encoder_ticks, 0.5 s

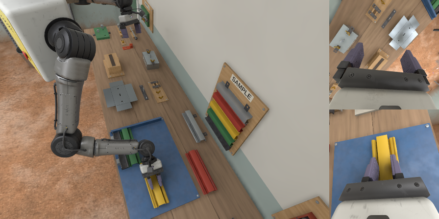R joints -34 10 39 101 -27 -73 -89, 50 -644 39, -30 -75 -59, -93 37 0, 31. L joints 73 32 -76 112 -94 78 -3, 455 31 341, -5 -39 -92, -98 -15 11, 94. Torso joints 544. Base. Camera -141 -842 920, 46 43 -77, 73 -68 5
1660,2163,2486,3192,1736,1221,1035,31,2875,2409,1180,3317,976,2933,2009,94,544,0,0,2048

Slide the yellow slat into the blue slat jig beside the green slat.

1670,2110,2434,3258,1682,1165,1044,0,2876,2410,1180,3318,977,2934,2009,94,544,0,0,2048
